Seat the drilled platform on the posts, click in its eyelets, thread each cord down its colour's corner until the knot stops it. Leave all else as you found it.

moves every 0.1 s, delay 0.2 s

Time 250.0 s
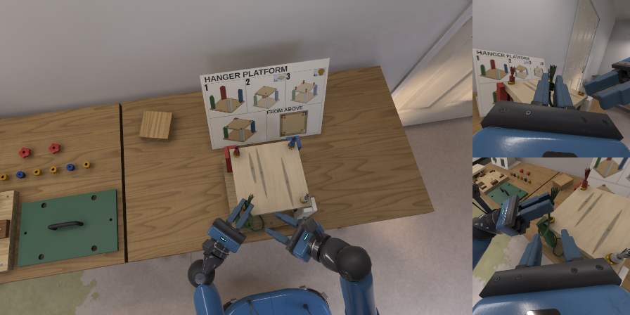C570 R524714280430555545554500584040e592738203 L508712294555476580582500443015e493740171

L500505499
R501500500 L500503500
hold
hold
hold
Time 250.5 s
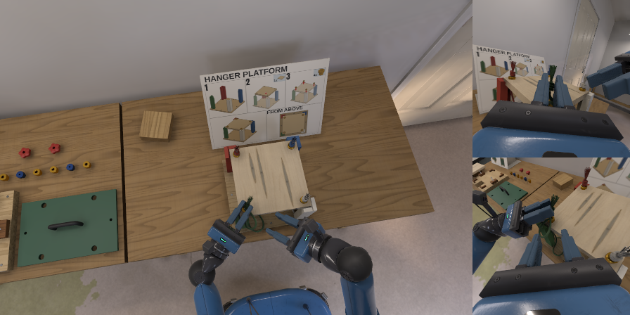C570 R524715280430555545554500584040e592738203 L507715294555475580582500443015e493740170

L500495500
L501489500
L501481500499500501500
L501473500
L500467501499500501500
L500463501498500501500
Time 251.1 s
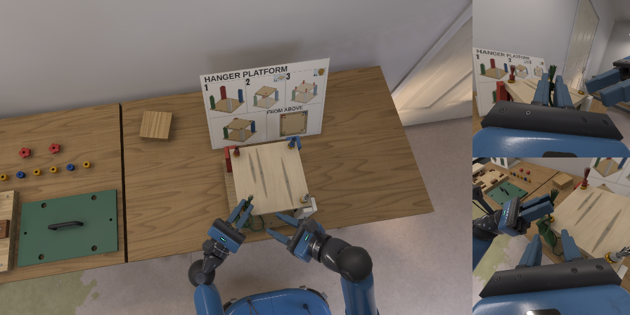C570 R524715280430555545554500584040e592738203 L508712294555476580582500443015e493740170

L500461500
L500462500499500501500
L501462500
L500462500
L500466500499500501500
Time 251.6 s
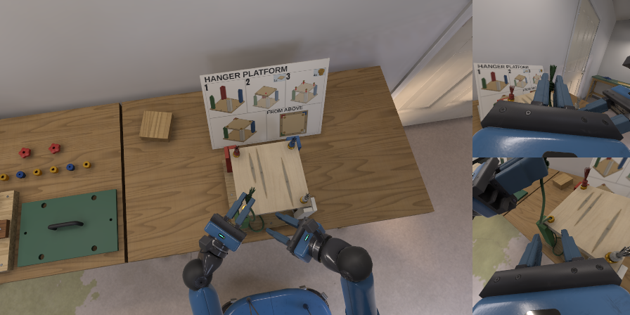C570 R524715280430555545554500584040e592738203 L508691294556480580582500443015e491739178

L500471500
L500478500
L500486500
hold
L500498499
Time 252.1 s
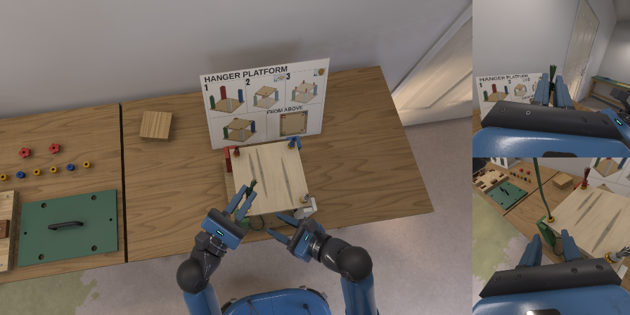C570 R524715280430555545554500584040e592738203 L508674294556481581582500443015e489738189

hold
hold
hold
R496499502
R491499506501500501500
